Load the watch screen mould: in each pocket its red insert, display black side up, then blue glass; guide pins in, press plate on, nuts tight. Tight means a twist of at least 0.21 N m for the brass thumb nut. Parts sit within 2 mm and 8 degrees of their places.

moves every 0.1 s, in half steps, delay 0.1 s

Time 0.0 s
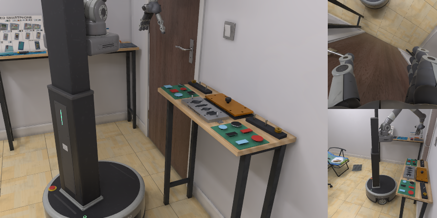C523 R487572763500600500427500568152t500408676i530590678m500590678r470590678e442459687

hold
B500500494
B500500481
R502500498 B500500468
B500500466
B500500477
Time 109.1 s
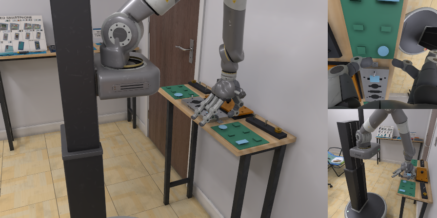C523 R565626532500600501408500460048t500463658i530621660m500535660r470624657e541469492

R499516497
R501508503r500503497
R500504500
hold
Rr500505496
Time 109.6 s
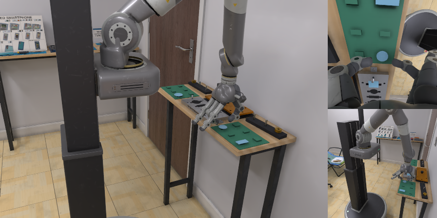C523 R565629531500600500408500460048t500463658i530622660m500535660r470622660e543471494

hold
Rr500503497
hold
hold
R500512500t500500501i500503497m500499500r500499501
R501524498t500505499i500501499m500491497r500496503
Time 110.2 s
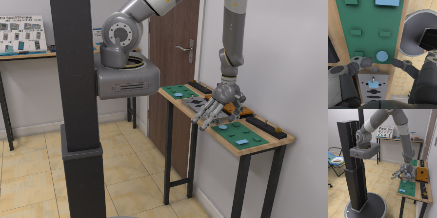C523 R565629531500600500408500460048t500463658i530622660m500535660r470625656e543471494

R500524500t500503500i500503497m500497500r500499500
R500516500t500505498i500502498m500493498r500499501
R500508500t500502500i500505496m500501501r500502498
Rm500501501
R500500500t500500501
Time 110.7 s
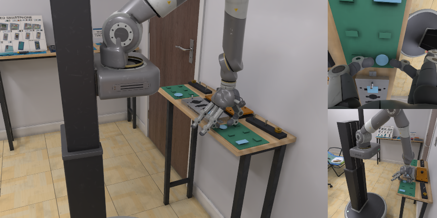C523 R565634530500600500408500460038t500467657i530621661m500528659r470624657e545474497

hold
Rt500504500m500496500r500501500
Rt500506500m500495500
hold
Rt500504500m500495500
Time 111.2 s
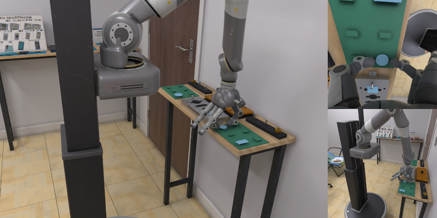C523 R565634530500600500408500460035t500470658i530625657m500528660r470626656e545474497

Rm500495500
Rt500502500m500495500
Rt500499499i500499501m500499499
Rt500501499i500497503m500496498r500498502
Rt500503498i500493506m500493497r500494505
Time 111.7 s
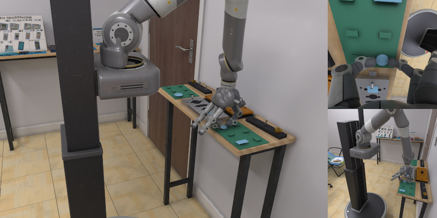C523 R565634530500600500408500460028t500473658i530625657m500524661r470625657e545474497

Ri500492506m500493497r500491508
Rt500505498i500492507m500492497r500492507
R500492500t500506498i500492506r500492506
R499482502i500492506r500492506
R499466506i500492505r500493505
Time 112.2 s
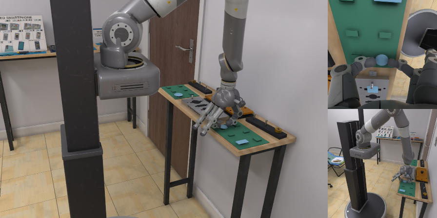C523 R565633530500600500408500460028t500472658i530615665m500523660r470615665e545474496

R495456516i500492505
R486462548503500502500i500492505
R480474579509500505500i500492505
R477488595509500508500
R475498599510500506500e511518534
